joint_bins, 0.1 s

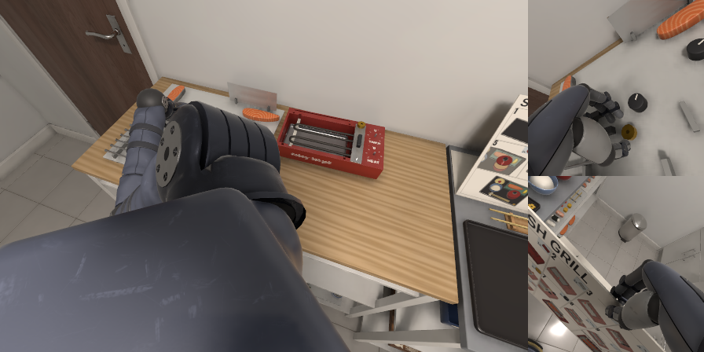R joints -4 124 7 125 93 -68 85, 417 -375 334, -16 14 -98, 73 -65 -21, 0, tips 15 39 125, 21 54 125, 4 50 126, -13 47 122, -27 50 109. L joints -38 14 86 95 46 -66 -11, 6 710 52, 0 -1 -100, -43 -91 0, 33, tips 15 -23 124, 24 -71 125, 6 -71 125, -10 -40 66, -22 -40 59. Torso joints 797. Base. Head 73 56. Camera 72 67 646, 17 53 -83, 95 -30 0

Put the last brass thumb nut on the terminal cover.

128 128 128 128 128 128 128 0 128 128 128 128 128 128 128 128 128 128 128 128 128 128 128 129 127 126 125 127 132 126 87 128 128 128 128 128 128 128 128 128 128 128 128 128 128 128 128 128 128 128 128 128
